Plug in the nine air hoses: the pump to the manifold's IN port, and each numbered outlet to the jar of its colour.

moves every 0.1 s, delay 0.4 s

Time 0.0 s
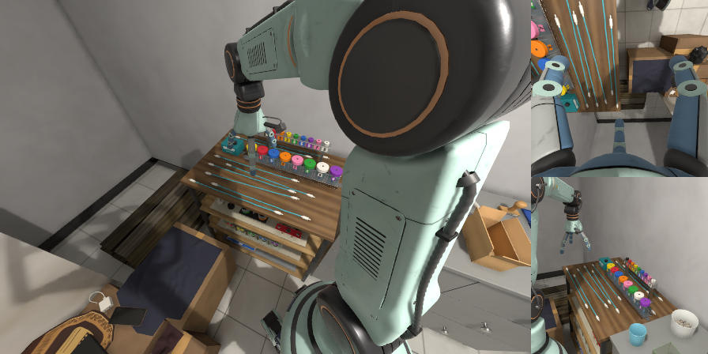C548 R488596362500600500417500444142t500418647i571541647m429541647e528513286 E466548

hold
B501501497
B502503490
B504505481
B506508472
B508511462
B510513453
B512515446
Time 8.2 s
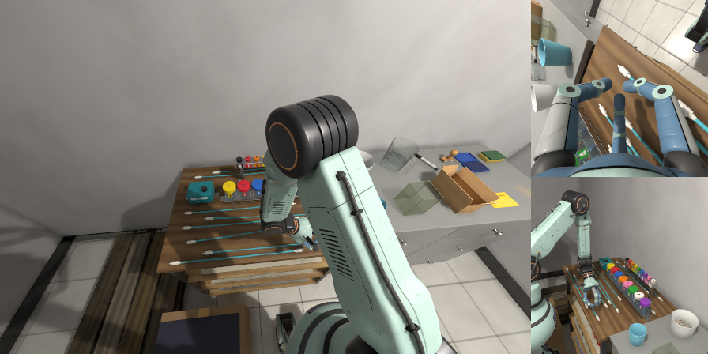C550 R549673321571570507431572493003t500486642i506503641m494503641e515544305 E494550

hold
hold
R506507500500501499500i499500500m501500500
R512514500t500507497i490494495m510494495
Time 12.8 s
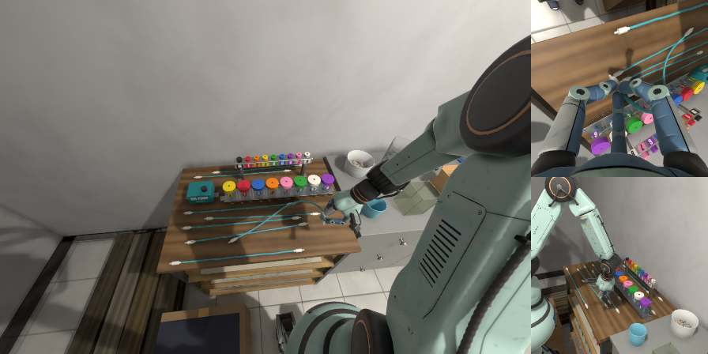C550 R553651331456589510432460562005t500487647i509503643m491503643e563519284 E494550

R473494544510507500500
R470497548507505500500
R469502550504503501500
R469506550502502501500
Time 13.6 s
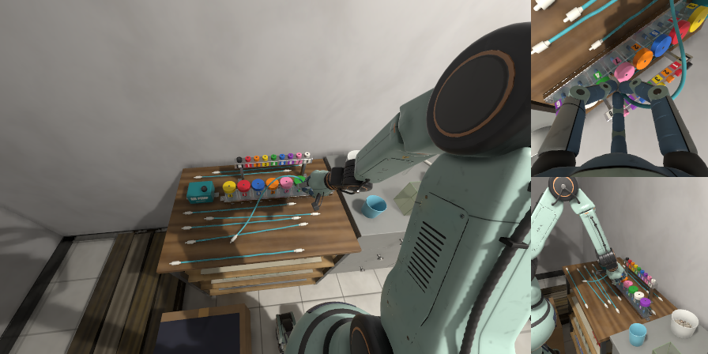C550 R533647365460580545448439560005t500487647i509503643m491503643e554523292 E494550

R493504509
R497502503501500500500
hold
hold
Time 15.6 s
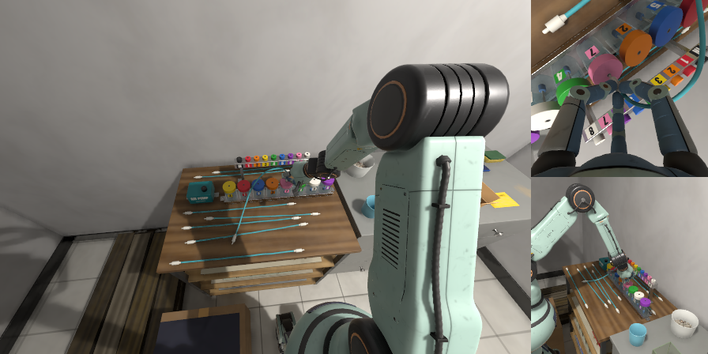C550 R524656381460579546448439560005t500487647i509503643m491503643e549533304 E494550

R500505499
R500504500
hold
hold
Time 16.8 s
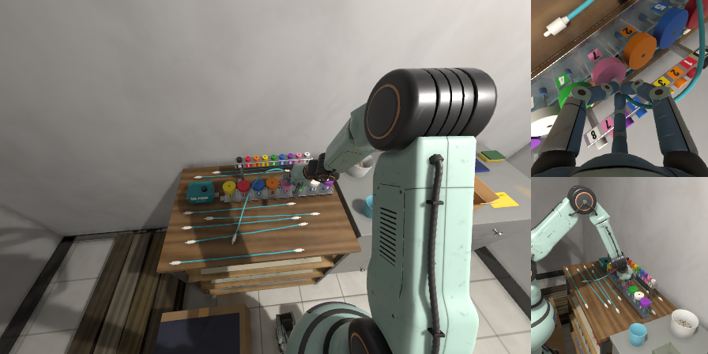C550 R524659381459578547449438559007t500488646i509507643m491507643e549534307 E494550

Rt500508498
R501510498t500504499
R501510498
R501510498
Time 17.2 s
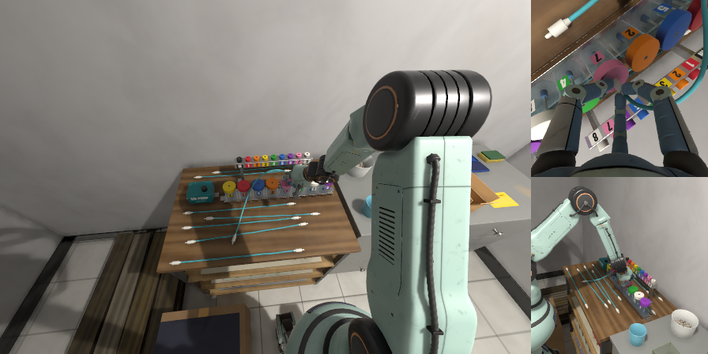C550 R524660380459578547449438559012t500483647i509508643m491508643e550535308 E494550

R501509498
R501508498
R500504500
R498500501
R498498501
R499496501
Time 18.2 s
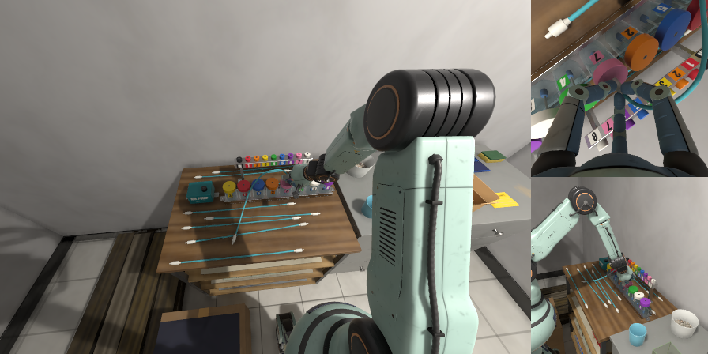C550 R524659380460579546449439560006t500486647i509504643m491504643e549534306 E494550

Rt500492500i503505502m497505502
Rt500491500i512510505m488510505
Ri514511505m487511505
Rt500498500i509506503m491507503
Rt500501500i502501500m499501500
Ri498498499m502498499
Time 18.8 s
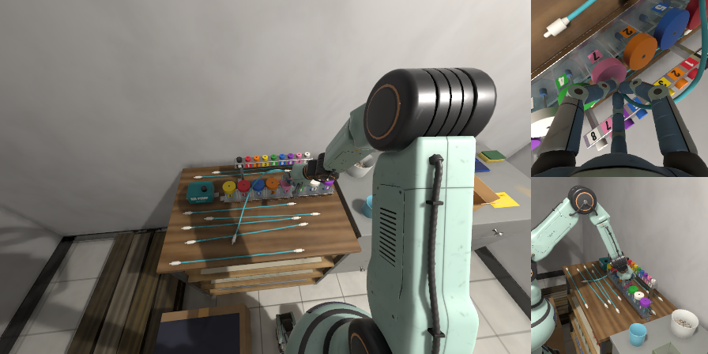C550 R524658380460579546448439560016t500480647i512507645m487507644e549534306 E494550

R501499499
R504495496
R508490491
R511483485
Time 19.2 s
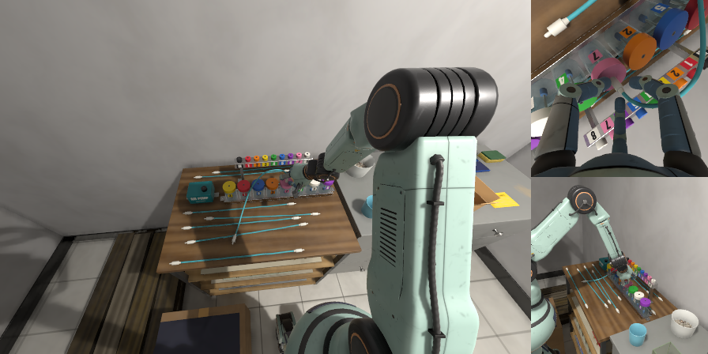C550 R524658380460579546448439560031t500478647i520512647m480513647e549534306 E494550

R513477481499501501500
R510472481496502502500
R503470483494503503500
R492471485492504505500
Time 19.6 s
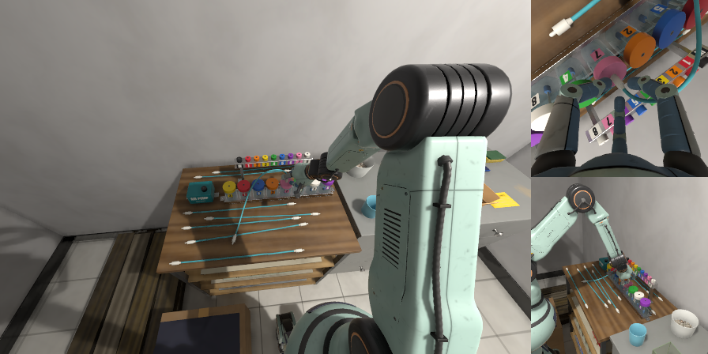C550 R526655377460579546449439560028t500479647i519511647m481511646e551530301 E494550

R481473486489504507500
R471476487486504509500
R464480488484505510500
R460486489481505509500
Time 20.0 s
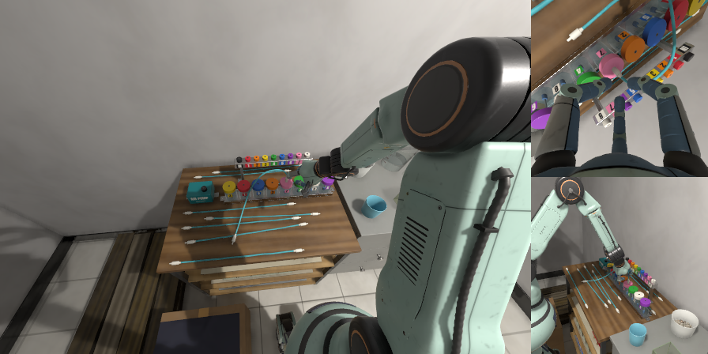C550 R529642369459580543453441566028t500479647i519511647m481511646e552521289 E494550

R458492490479505507500
R458499491477505505500
R457506492474505503500
R458514492472506499500
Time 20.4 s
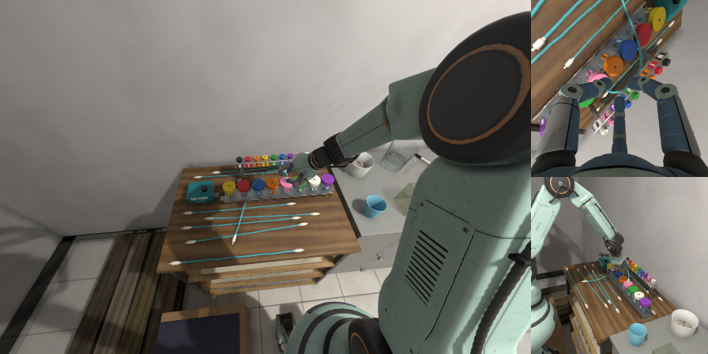C550 R513632363450582526467454582028t500479647i519511647m481511646e548519285 E494550

R460521492470507495500
R463527490469508492500
R467530488470509490500
R471533485471511488500
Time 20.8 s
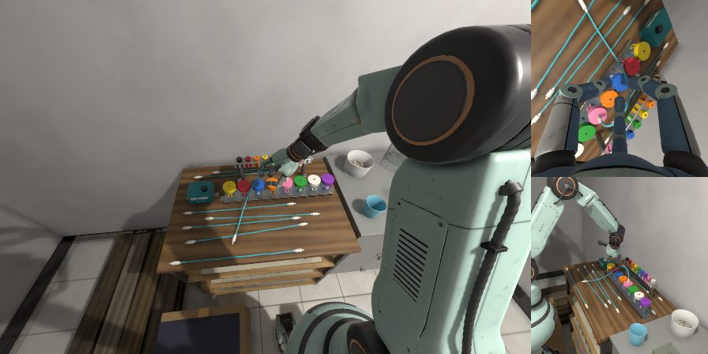C550 R496633359448585502474482595028t500479647i519511647m481511646e541525294 E494550

R476533483472513487500
R482533480474515486500
R486534477476516485500
R490535477479515487500
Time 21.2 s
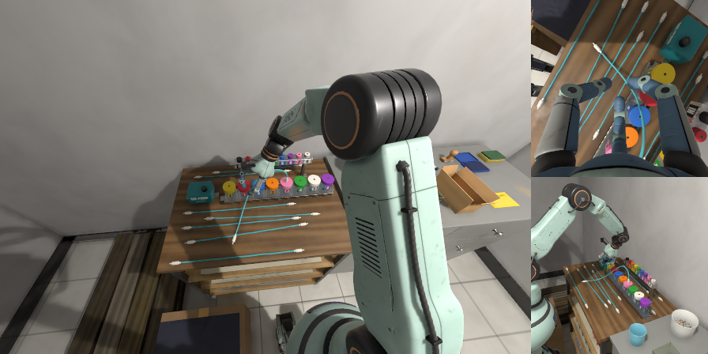C550 R479647351459584464491535593028t500479647i519511647m481511646e529541309 E494550

R492536477482514489500
R494532481487510493500
R496525486493506496500
R498513494497503499500
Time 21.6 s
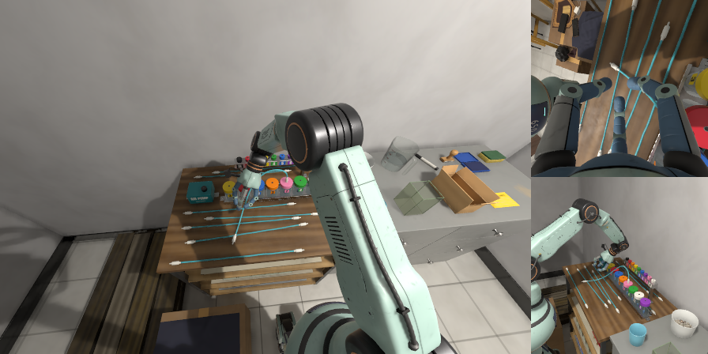C550 R473660342466576445518563576028t500479647i519511647m481511646e521557317 E494550

R500504498
hold
hold
R500497503501496499500
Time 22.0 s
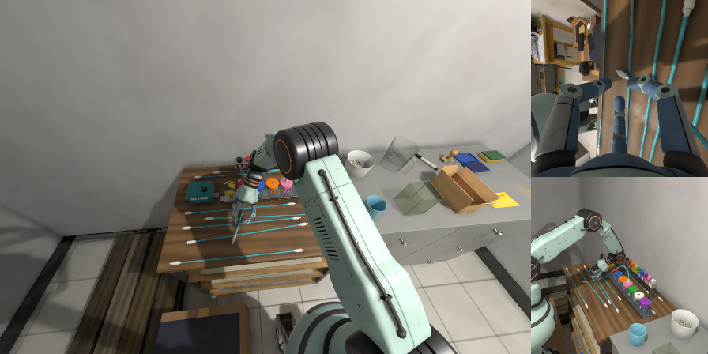C550 R471672334466569437534572561028t500479647i519511647m481511646e518565321 E494550

R501493505502491499500
R499493504503483499500
R497494502504476499500
R495497500504471499500
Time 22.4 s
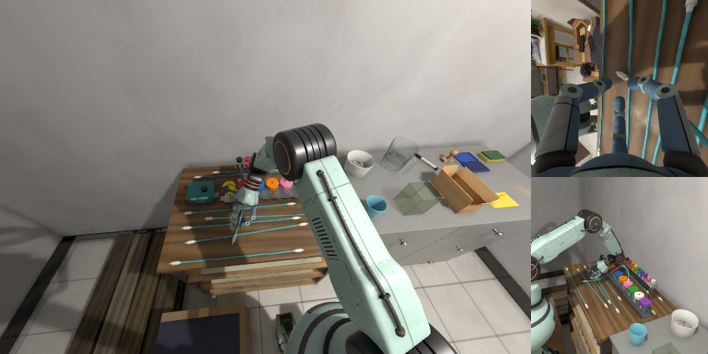C550 R471673335466569437533572561028t500479647i519511647m481511646e518565321 E494550

R494499498504468499500
R493500496504467499500
R493500495504467500500
R493501494504467500500
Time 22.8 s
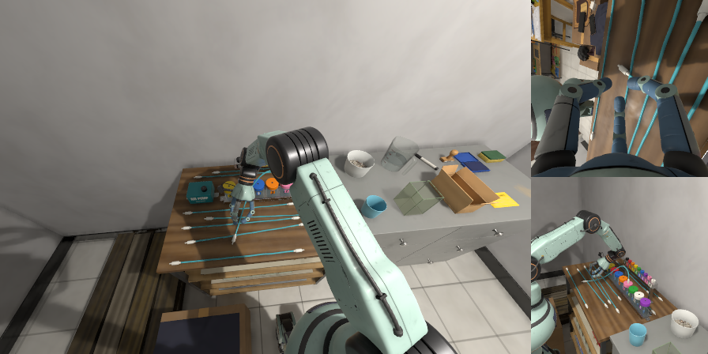C550 R471670336490574433510568573027t500479647i519511647m481511646e511569319 E494550

R493500493504467500500
R494500492504467501500
R494500493504467501500
R495500493504467501500
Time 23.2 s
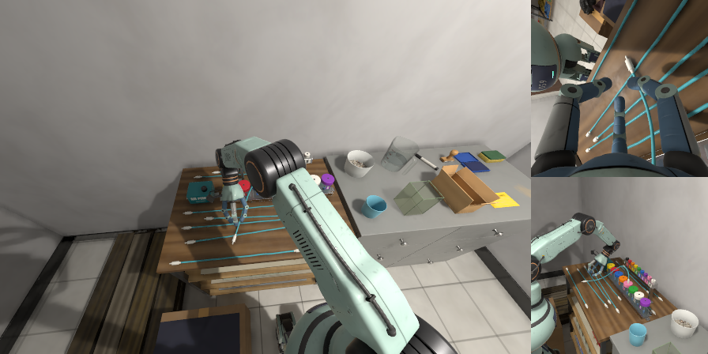C550 R469670335519577439477564574027t500479647i519511647m481511646e500573314 E494550

R495500493503467501500
R496499492503467500500
R496499493503467500500
R497500493502467500500
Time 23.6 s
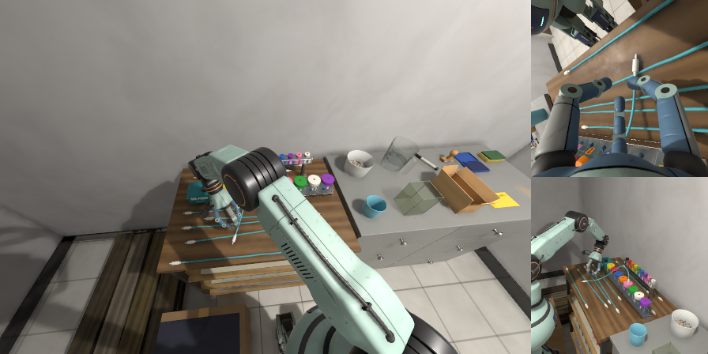C550 R467670332544581460443559557027t500479647i519511647m481511646e491570305 E494550

R498500494502467500500
R498500495501467500500
R499501496500467500500
R501501497500467500500
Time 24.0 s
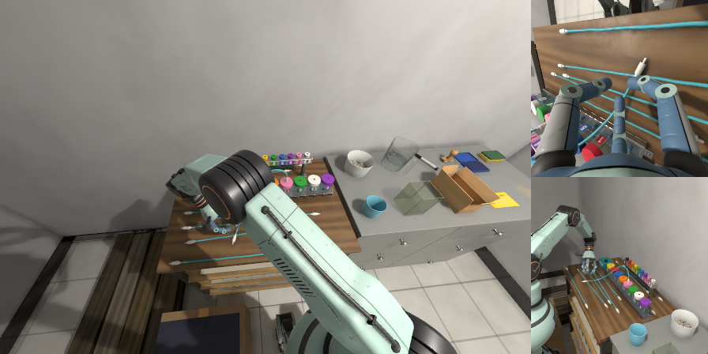C550 R466670330556582490421557524027t500479647i519511647m481511646e486563296 E494550

R502501497500466499500
R503501498499467499500
R503502499498468499500
R505503501498467500500
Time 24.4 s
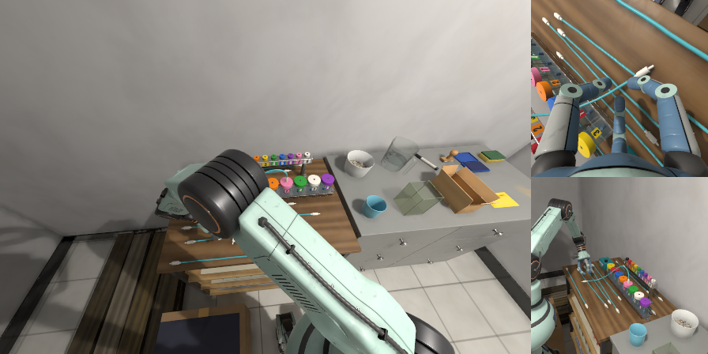C550 R465670329552582523421557477027t500479647i519511647m481511646e485554287 E494550

R506504502498467500500
R507506502498471499500
R506509503498474499500
R504510504498481499500
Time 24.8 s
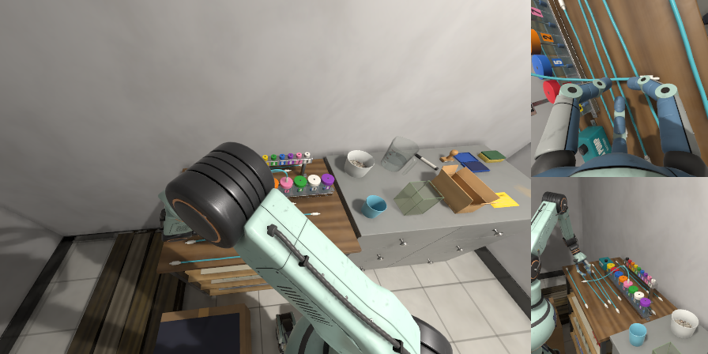C550 R466671329538582542440557444027t500479647i519511647m481511646e488546283 E494550

R503509503499489499500
R501505501500495499500
R500502501500498500500
hold
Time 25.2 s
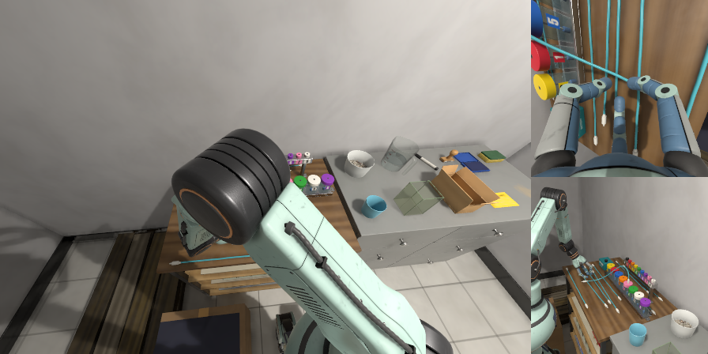C550 R468675330518584552472555421027t500479647i519511647m481511646e491543284 E494550

hold
R501503501t500504500i496498500m504498500
R501508503t500511495i487493494m512493494
R501513505t500503500i497498500m503498500
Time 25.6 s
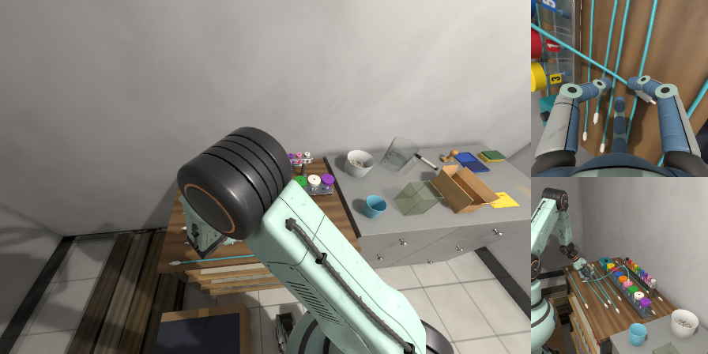C550 R469676331516584552476555420027t500479647i519511647m481511646e491544285 E494550

R502516506t500512494i485492492m514491492
R502516506t500497502i503502502m496502502
R502514505i505503503m496503503
R501510504
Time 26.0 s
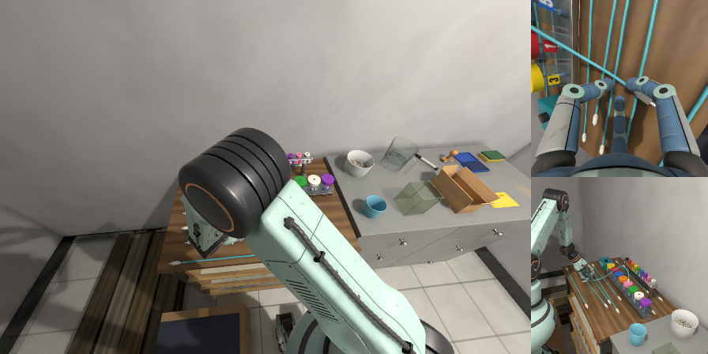C550 R469679332516584552476555420012t500486644i512507644m488507644e490547286 E494550

R501507502m497502502
R501504501m497502501
Rm497503502
Ri503504502m496504503
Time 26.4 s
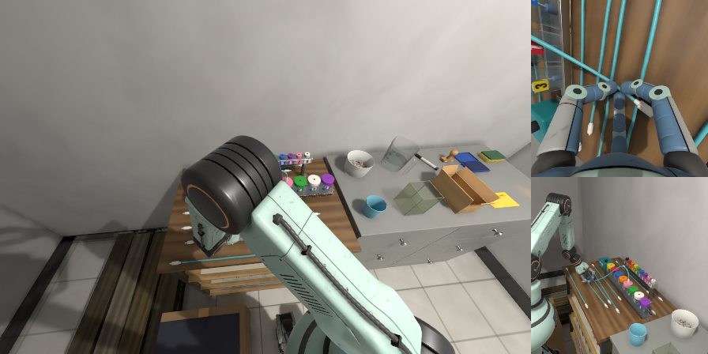C550 R470686334516584552476555420015t500484646i513507646m487507645e488551289 E494550

hold
Ri504505502m496505503
Ri499502502m501501502
Ri480491490m520491490
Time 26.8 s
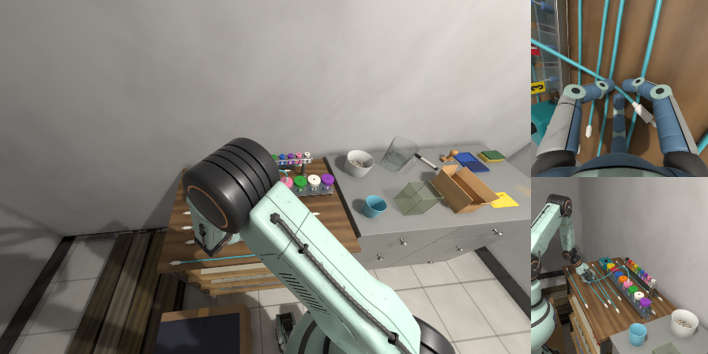C550 R470686334515584552476555420014t500483646i513506645m487506645e488552290 E494550

hold
hold
Rm517495491
hold
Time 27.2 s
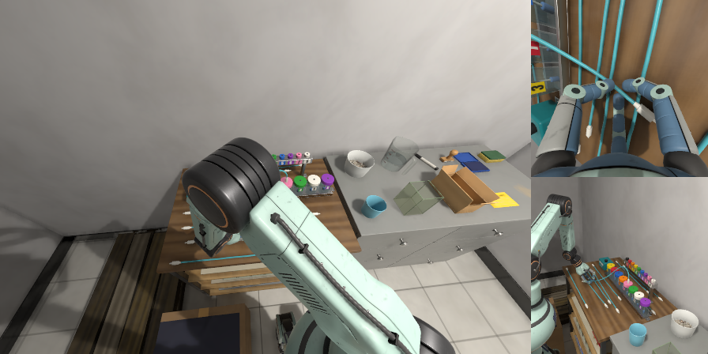C550 R470686334515584552476555420010t500483646i509504644m490504645e488552290 E494550

hold
hold
hold
hold
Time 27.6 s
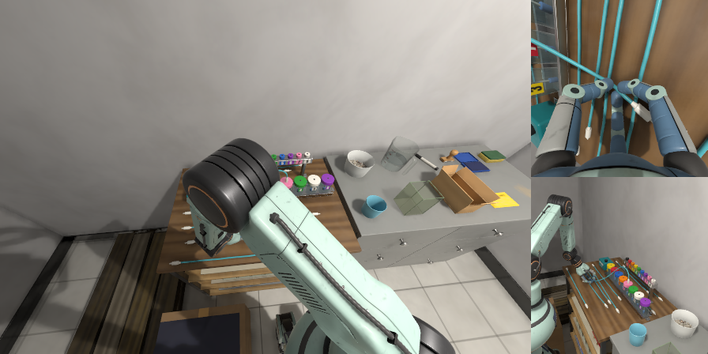C550 R470687334516584552476555420008t500481647i508501644m491500644e488552290 E494550

hold
R499496498
R499491497
R499486495i485496492
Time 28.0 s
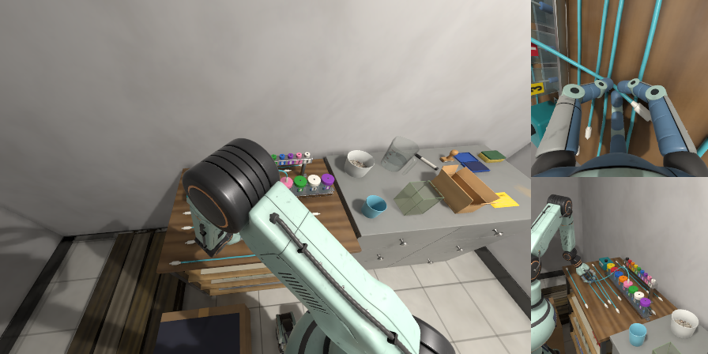C550 R470687334516584552476555420008t500481647i508501644m491500644e488552290 E494550

R499482493500501500500
R500479492500502500500
R504479491500503500500
R511484491500505500500
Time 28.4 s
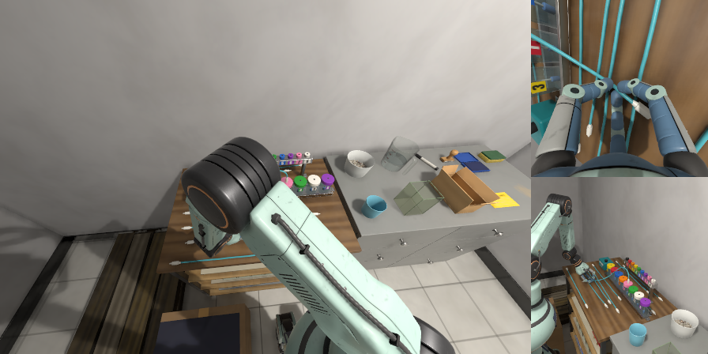C550 R469683333515584552476555420008t500481647i508501644m491500644e489549288 E494550

R518490491500508500500
R520503492500509500500
R518516493499509499500
R513522495499506499500
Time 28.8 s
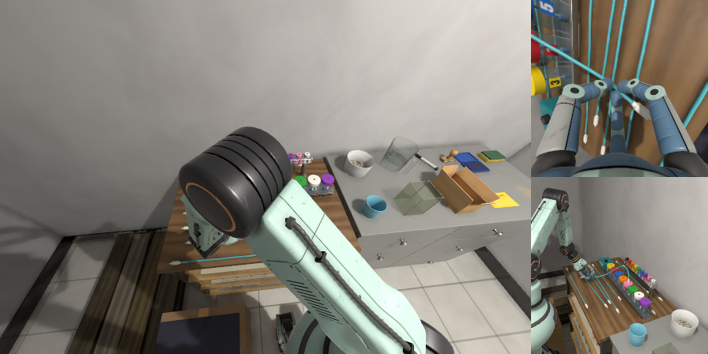C550 R471675330517584552473555421008t500481647i508500644m491500644e493542284 E494550

R507522497500503500500
R503519499
R501513500
R500506500
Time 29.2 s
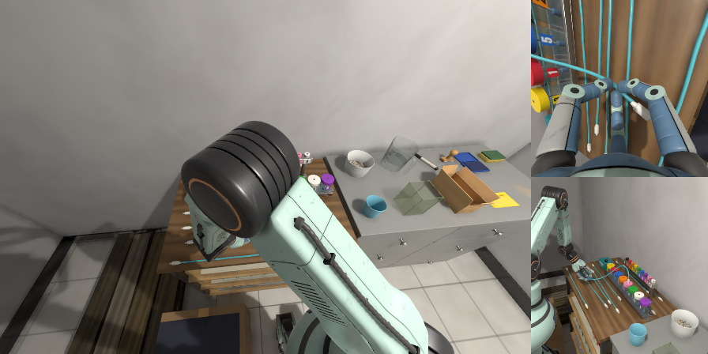C550 R479678326524584549463554425008t500481647i508500644m491500644e492544285 E494550

hold
hold
hold
Rt500499499i503507501m499507500
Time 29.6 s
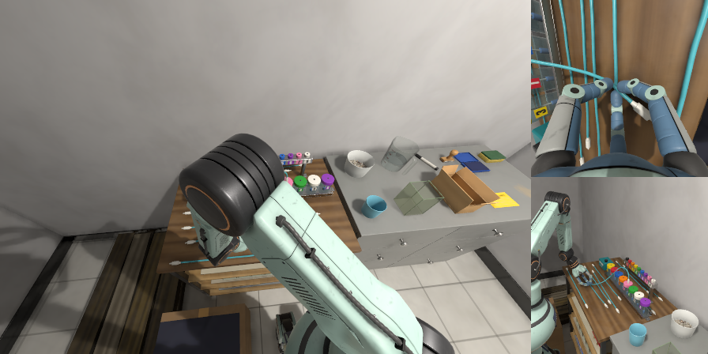C550 R480685326525584549462555425008t500481647i508500644m491500644e489549287 E494550

Rt500491499i520517503m482517502
Rt500489499i522518502m480519502
Rt500494500i516511501m485512501
Ri508505501m493505501
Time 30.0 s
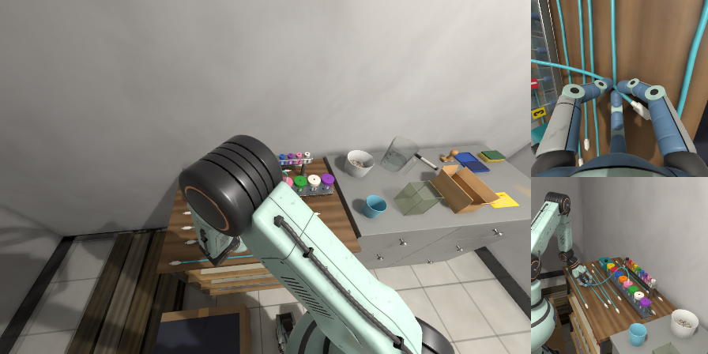C550 R480685326525584549462554425010t500481647i509501644m490501645e489549287 E494550

Ri504503502m496503502
hold
hold
Ri503503502m497503502
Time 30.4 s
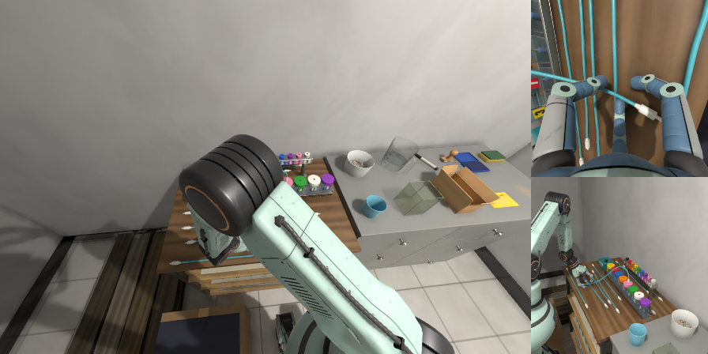C550 R480685326524584549462555425041t500472646i525514645m476514645e489549287 E494550

Ri503503503
Rm497503503
Ri502503503
hold
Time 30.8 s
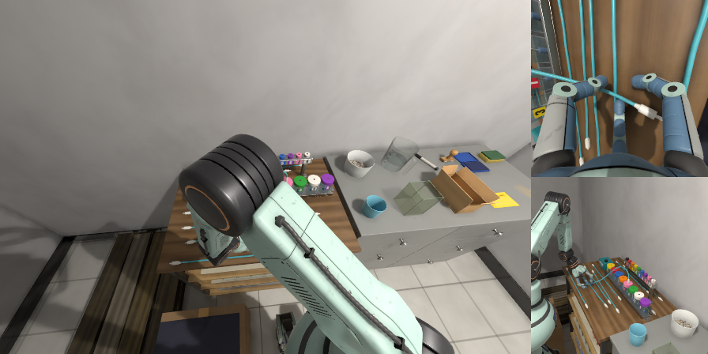C550 R480685326524584549462554425040t500472647i525514645m476514646e489549287 E494550

hold
R500502501
hold
R500502501i502504501
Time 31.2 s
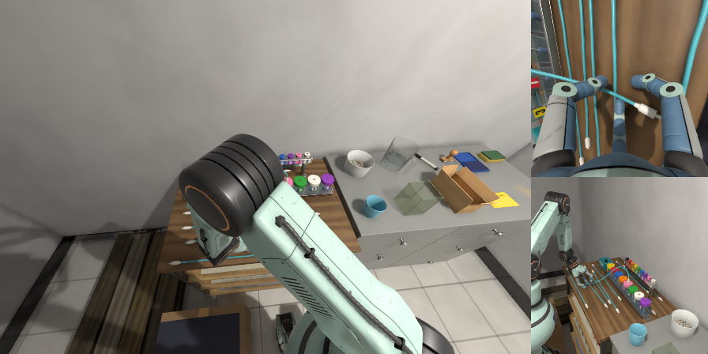C550 R480684326524584549462554425039t500472647i524513647m476513647e489548287 E494550

Rm498503501
hold
hold
R500494499500501500500t500505500i495498500m505497500
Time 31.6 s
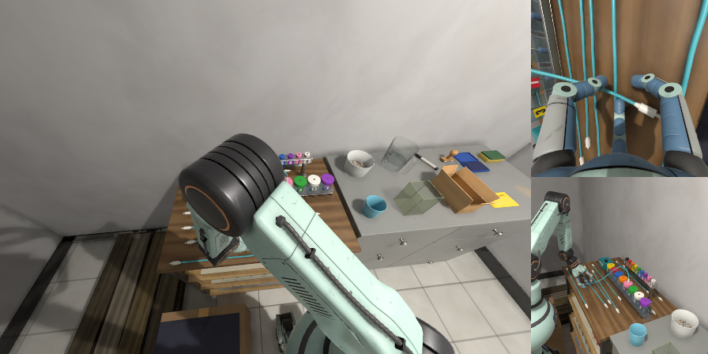C550 R480684326524584549462554425040t500472647i524514647m476514647e489548287 E494550

R499486497i494497499
R496478496501504500500t500505500m505496499
R494475495502509500500t500504499i493495497m507495497
R490479497503517500500t500511495i485491492m516491492
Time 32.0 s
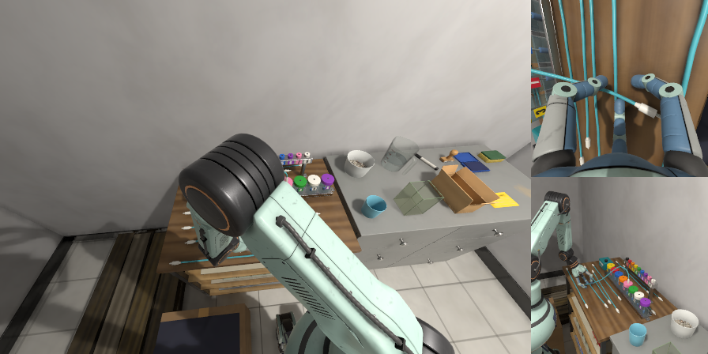C550 R480683325525584548462554425039t500473647i524515648m476515648e490547286 E494550

R487485500504524500500t500501500i501500500m500501500
R487490502504529500500m495503502
R488493502503533501500t500495503
R491496503503534501500i503502502
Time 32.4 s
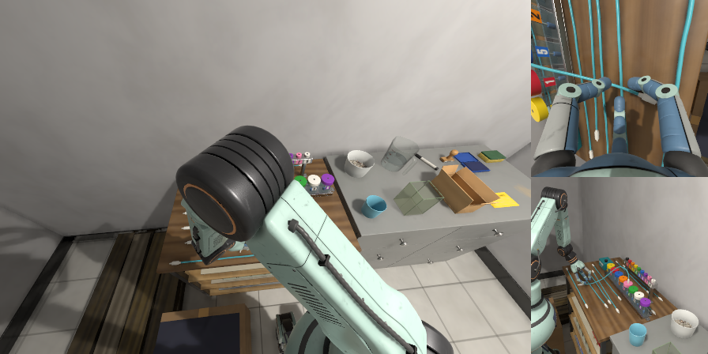C550 R478674324529583548454556431023t500479646i516510645m484509646e491542282 E494550

R494497504502534501500
R497498504501534501500
R499498504500534501500
R502499504499534500500
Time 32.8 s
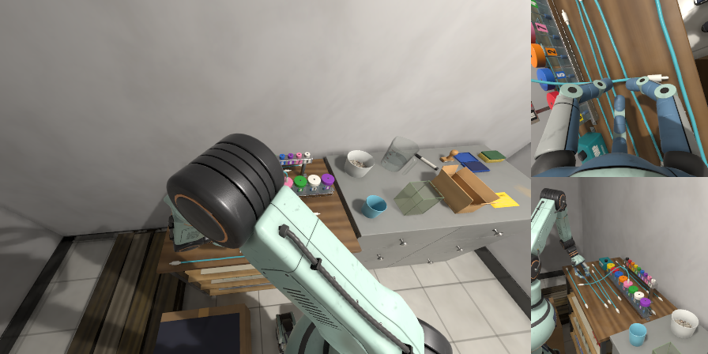C550 R473670324548581534428558461025t500479647i518510646m483510646e488548284 E494550

R503499504498533500500
R503500505498533500500
R504500505497533499500
R506501504496534499500
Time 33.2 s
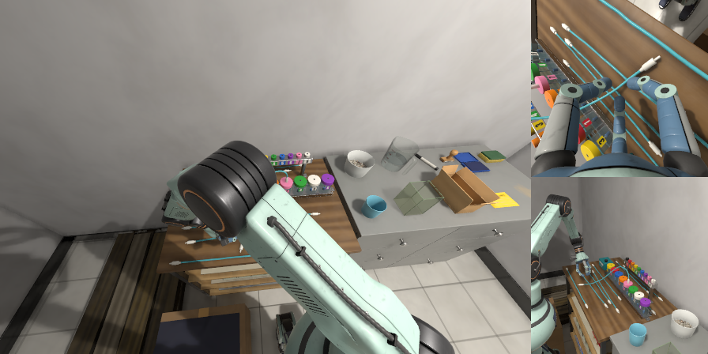C550 R472669325558581507418558504027t500479647i518511647m482511646e488555292 E494550

R506501504496534499500
R507501504496533498500
R507501504496533498500
R507501504496534498500
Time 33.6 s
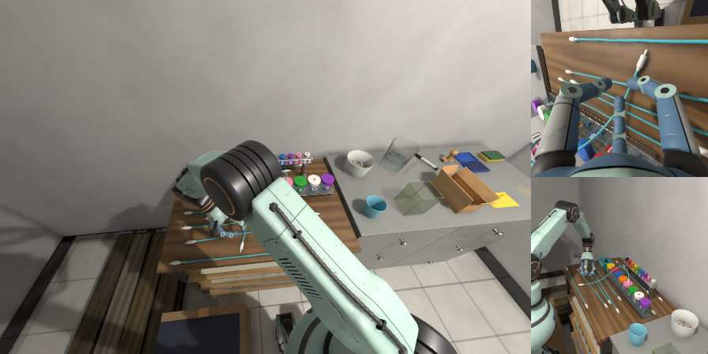C550 R474669326552580470434560545027t500479647i518511647m482511646e492562302 E494550

R508502504495533498500
R508502504495533498500
R508501503496534498500
R509501502497533499500
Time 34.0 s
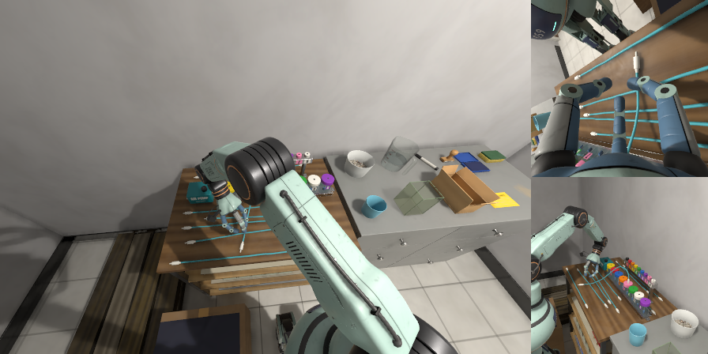C550 R477669327532576443466565568027t500479647i518511647m482511646e500566311 E494550

R509501501498532500500
R508502500499530502500
R506504498499527503500
R503507496500519502500
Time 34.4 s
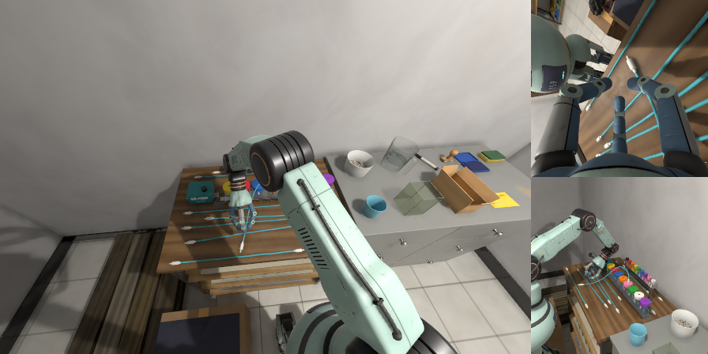C550 R479669328505572431500570572027t500479647i518511647m482511646e511565317 E494550

R501508495500511501500
R500505497500505501500
hold
R500500500
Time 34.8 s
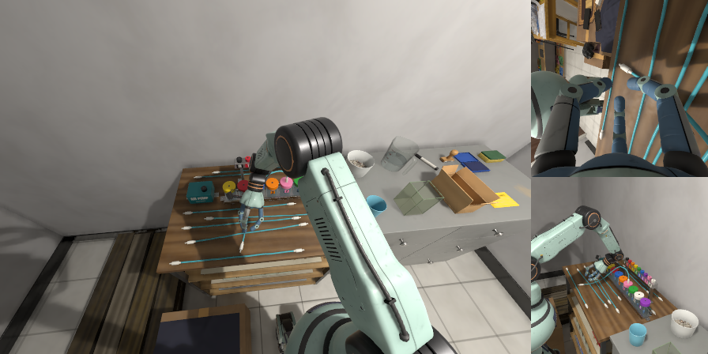C550 R481671328473570434528571564027t500479647i518511647m482511646e521559319 E494550

R500500500500500500500
R499501499500499500500t500501500i499499500
R496506495500493500500t500507497i492495496m507496497
R492512491500486500500t500502500i498499500m502499500
